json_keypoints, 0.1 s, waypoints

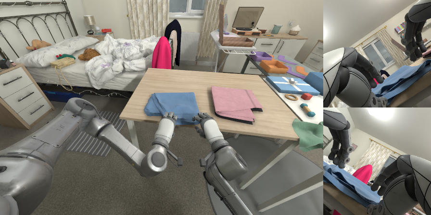R 581 -85 792, 74 32 -59, 55 23 81, 26, tips 15 29 134, 25 72 135, 6 72 135, -12 72 131. L 566 30 792, 80 -10 -59, -59 7 -81, 27, tips 15 -29 134, 25 -72 136, 7 -72 135, -11 -72 132. Base. Camera 138 14 1255, 75 13 -65, 16 -99 0
{"right": {"points": [492.5, -122.7, 862.8, 568.9, -90.2, 773.1, 594.0, -79.5, 810.2], "thumb": [15.1, 29.3, 134.2], "index": [24.9, 71.6, 135.2], "middle": [6.1, 71.6, 135.4], "ring": [-11.6, 72.4, 130.8]}, "left": {"points": [470.0, 41.7, 863.2, 552.2, 31.5, 773.2, 579.7, 28.2, 810.8], "thumb": [15.0, -29.1, 134.4], "index": [25.2, -72.0, 135.8], "middle": [6.7, -71.9, 135.1], "ring": [-11.5, -72.5, 131.6]}, "base": [0.0, 0.0, 0.000]}

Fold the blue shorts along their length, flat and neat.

{"right": {"points": [482.5, -124.4, 872.6, 558.9, -92.0, 782.8, 584.3, -81.1, 820.5], "thumb": [14.5, 29.2, 134.1], "index": [24.9, 71.5, 135.2], "middle": [5.9, 73.3, 135.4], "ring": [-11.5, 72.5, 130.8]}, "left": {"points": [460.6, 40.2, 867.6, 542.8, 29.9, 777.6, 570.5, 26.6, 815.7], "thumb": [15.2, -29.3, 134.4], "index": [25.2, -71.8, 135.7], "middle": [6.7, -71.8, 135.1], "ring": [-11.5, -72.6, 131.6]}, "base": [0.1, 0.0, 0.000]}
